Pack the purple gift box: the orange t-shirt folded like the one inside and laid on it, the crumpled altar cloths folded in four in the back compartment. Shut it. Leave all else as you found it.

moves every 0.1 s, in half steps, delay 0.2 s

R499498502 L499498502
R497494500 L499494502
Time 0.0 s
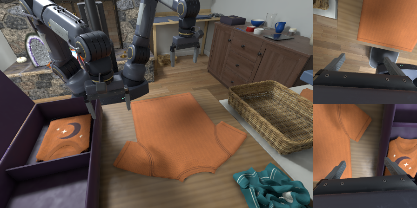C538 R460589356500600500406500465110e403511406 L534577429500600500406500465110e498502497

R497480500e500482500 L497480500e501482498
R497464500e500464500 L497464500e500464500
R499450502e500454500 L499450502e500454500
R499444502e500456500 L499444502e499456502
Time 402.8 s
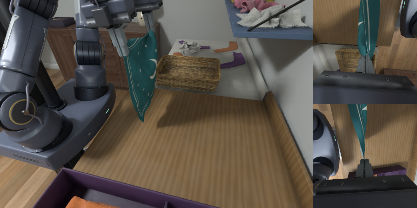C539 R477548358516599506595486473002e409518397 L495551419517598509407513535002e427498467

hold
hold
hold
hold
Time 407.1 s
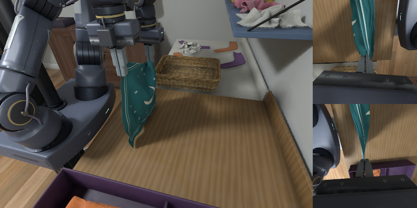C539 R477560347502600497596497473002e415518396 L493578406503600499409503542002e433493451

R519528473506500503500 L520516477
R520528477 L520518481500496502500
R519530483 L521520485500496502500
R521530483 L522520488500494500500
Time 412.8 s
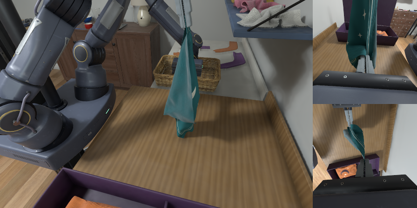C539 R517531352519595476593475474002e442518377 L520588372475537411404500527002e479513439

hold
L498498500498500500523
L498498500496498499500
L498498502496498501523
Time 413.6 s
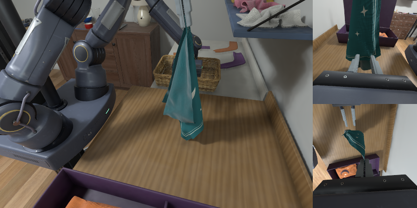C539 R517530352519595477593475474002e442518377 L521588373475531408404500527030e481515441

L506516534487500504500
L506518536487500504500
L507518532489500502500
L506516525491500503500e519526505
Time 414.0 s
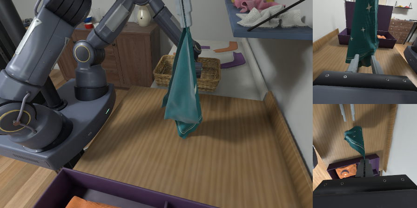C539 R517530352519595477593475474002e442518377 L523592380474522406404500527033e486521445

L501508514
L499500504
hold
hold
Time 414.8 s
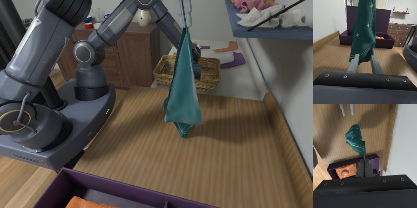C539 R517530352519595476593475474002e442518377 L524594384474518405404500527033e488524445

hold
hold
hold
hold
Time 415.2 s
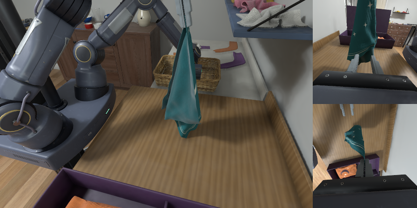C539 R517530352519595476593475474002e442518377 L524594384474518405404500527033e488524445

hold
hold
hold
hold
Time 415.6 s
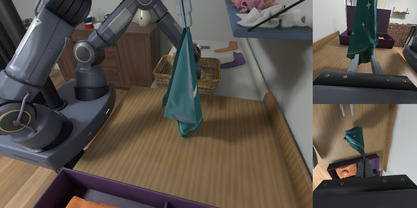C539 R517530352519595476593475474002e442518377 L524594384474518405404500527033e488524445

hold
hold
hold
hold
hold
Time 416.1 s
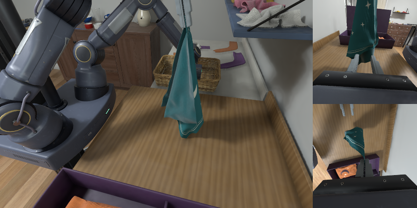C539 R517530352519595476593475474002e442518377 L524594384474518405404500527033e488524445

hold
hold
hold
hold
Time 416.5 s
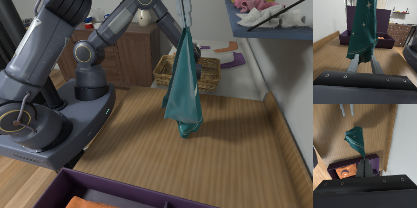C539 R517530352519595476593475474002e442518377 L524594384474518405404500527033e488524445

hold
hold
hold
hold
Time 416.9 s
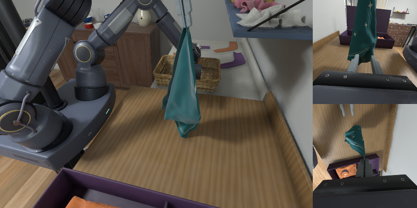C539 R517530352519595476593475474002e442518377 L524594384474518405404500527033e488524445

hold
hold
hold
hold
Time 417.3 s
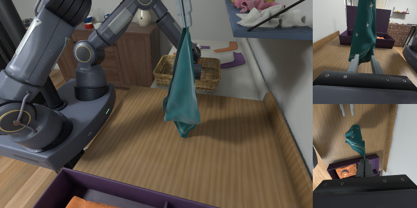C539 R517530352519595476593475474002e442518377 L524594384474518405404500527033e488524445

hold
hold
Le502506523
Le500512547
R498498500 L498500502e498518559
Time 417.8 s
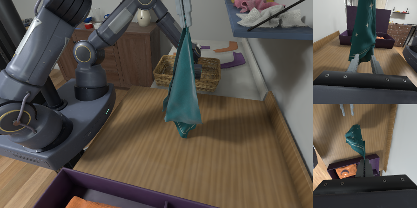C539 R517530352519595477593475474002e442518377 L524594383474518405404500527033e488524447

Le496522558
Le496524558
Le496528556
Le496530554
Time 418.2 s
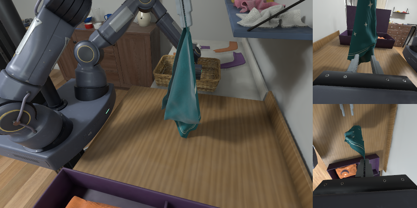C539 R517530352519595476593475474002e442518377 L524594384474518405404500527033e487528459

Le497534550
Le497536550
Le497540548
Le496544548
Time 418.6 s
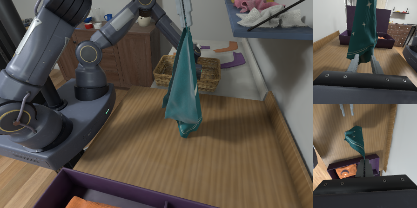C539 R517530352519595477593475474002e442518377 L524594384474518405404500527033e486535470

Le496548544
Le495550542
L496498497e495552540
Le495556538
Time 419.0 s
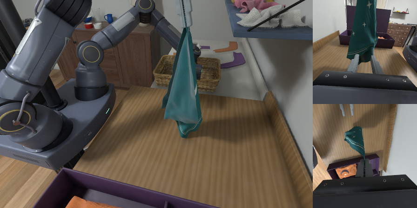C539 R517530352519595476593475474002e442518377 L524594384474518405404500527033e485544480

Le496556532
Le494562532
Le495564528
Le496564522
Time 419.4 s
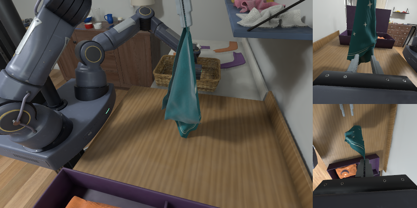C539 R517530352519595477593475474002e442518377 L523594383474518405404500527033e484556487

Le495566519
L498498502e491562519
R500500500500506498500 L494498509500494500500e484534520
R502500502503510496500 L493498517500486500500
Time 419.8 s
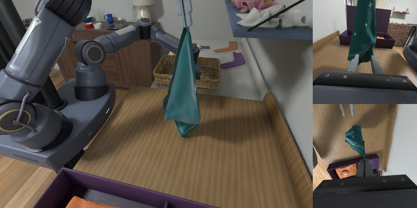C539 R517530352519595476593475474002e442518377 L524594384474518405404500526033e482569492

R504500503505512495500 L490498521500480500500
R504500503505514495500 L490498525500478500500
R506502503505516495500 L490498525500476500500
R507502505507518495500 L490498525500474500500
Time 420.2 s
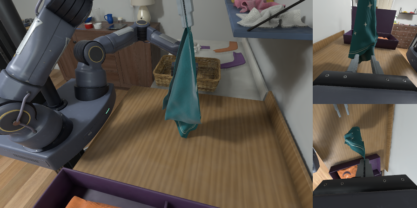C539 R518531352520595477590473465002e443518376 L522594388486518403401500514033e475569499

R507502505507520493500 L488498524500474500500
R508502503507520493500 L488498522500472498500
R507502505507520493500 L486498520500470498500
R509502506507522493500 L487500518500468500500
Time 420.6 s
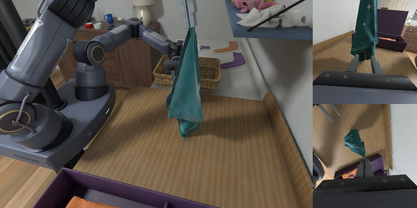C539 R521531354521596479583471452002e444519375 L520594393505518402400500495033e464567506

R509502508507522493500 L487498516500468500500
R509502508510524492500 L489498514500466500500
R509502506510524492500 L490498508500464500500
R509502506507524493500 L491500505500466500500
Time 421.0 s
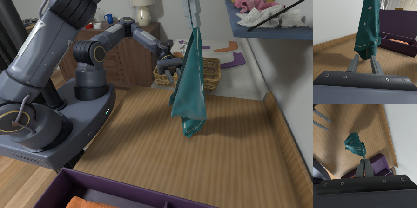C539 R523532356522596481572471438002e446520374 L518594397529518406404500471033e453567511

R511502508507524493500 L493500503498464498500
R511502508509524494500 L494498499498464498500
R509502506509524494500 L493498495498462498500
R509502506509524495500 L494500489498460498500
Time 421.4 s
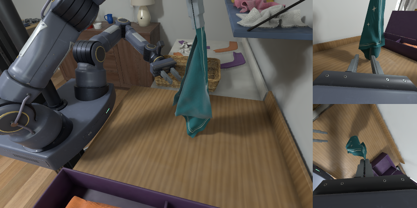C539 R526533358523596482559471424002e447521373 L517594398552517416415501447033e448571514

R509500508509522495500 L495502485498460498500
R509500506509522495500 L495502481498462498500
R509500506509522495500 L494502477498462498500e588570449
R509502506507522495500 L494502475498462498500e601580433
